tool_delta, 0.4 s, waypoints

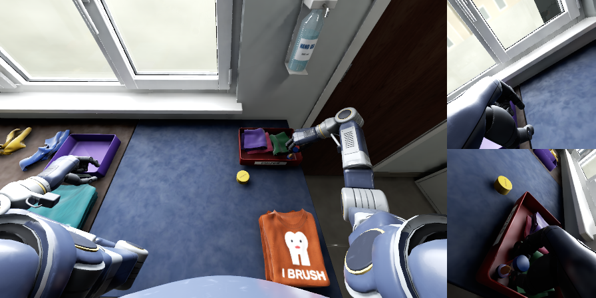R 332 609 428, 1 99 10, -100 0 7, 19, tips 15 30 124, 23 64 125, 6 63 125, -10 43 56, -22 42 51. L -442 491 256, 15 93 34, 0 34 -94, 17, tips 15 -24 124, 15 -70 125, 6 -43 74, -10 -41 66, -22 -40 59. Base. Head 0 54. Camera 689, 0 81 58, 100 0 0

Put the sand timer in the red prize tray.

R500501503500501500485t501509498i499494498m500497499r500500500l500500500 L500500500500500500499t500501500i500501500m500500500l500500500 B500500500
